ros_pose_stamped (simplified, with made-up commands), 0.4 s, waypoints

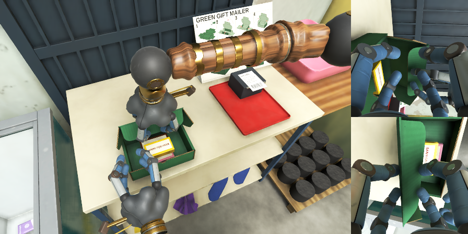R 738 7 997, 25 -5 -97, -55 81 -19, 52, tips 0 -36 179, 37 0 178, 0 35 178, -37 -1 179. L 663 114 970, 99 -17 -3, 14 71 69, 55, tips 0 37 179, 37 0 179, 0 -37 178, -37 0 179. Base. Camera 362 152 1530, 53 -32 -78, -53 -85 0
right_pose: {position: {x: 0.7384, y: 0.0066, z: 0.9966}, orientation: {x: -0.301, y: 0.945, z: -0.062, w: 0.115}}
right_gripper: {position: 0.0519}
right_thumb: {thumb_x: 0.0000, thumb_y: -0.0365, thumb_z: 0.1791}
right_index: {index_x: 0.0367, index_y: -0.0003, index_z: 0.1784}
right_middle: {middle_x: -0.0003, middle_y: 0.0350, middle_z: 0.1780}
right_ring: {ring_x: -0.0369, ring_y: -0.0006, ring_z: 0.1792}
left_pose: {position: {x: 0.6628, y: 0.1145, z: 0.9703}, orientation: {x: 0.322, y: 0.641, z: 0.203, w: 0.666}}
left_gripper: {position: 0.0545}
left_thumb: {thumb_x: 0.0000, thumb_y: 0.0372, thumb_z: 0.1792}
left_index: {index_x: 0.0368, index_y: -0.0001, index_z: 0.1788}
left_middle: {middle_x: 0.0004, middle_y: -0.0369, middle_z: 0.1785}
left_ring: {ring_x: -0.0368, ring_y: -0.0001, ring_z: 0.1791}
base: {forward: 0.0000, left: 0.0000, turn_left: 0.000}

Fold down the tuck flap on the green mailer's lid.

right_pose: {position: {x: 0.7416, y: 0.0066, z: 0.9985}, orientation: {x: -0.301, y: 0.950, z: -0.042, w: 0.078}}
right_gripper: {position: 0.1099}
right_thumb: {thumb_x: 0.0000, thumb_y: -0.0646, thumb_z: 0.1785}
right_index: {index_x: 0.0721, index_y: -0.0018, index_z: 0.1766}
right_middle: {middle_x: -0.0015, middle_y: 0.0703, middle_z: 0.1768}
right_ring: {ring_x: -0.0721, ring_y: 0.0033, ring_z: 0.1765}
left_pose: {position: {x: 0.6778, y: 0.1389, z: 0.9894}, orientation: {x: 0.254, y: 0.771, z: 0.097, w: 0.576}}
left_gripper: {position: 0.0641}
left_thumb: {thumb_x: 0.0000, thumb_y: 0.0419, thumb_z: 0.1792}
left_index: {index_x: 0.0417, index_y: -0.0001, index_z: 0.1788}
left_middle: {middle_x: 0.0003, middle_y: -0.0419, middle_z: 0.1785}
left_ring: {ring_x: -0.0419, ring_y: 0.0000, ring_z: 0.1791}
base: {forward: 0.0001, left: 0.0000, turn_left: 0.000}
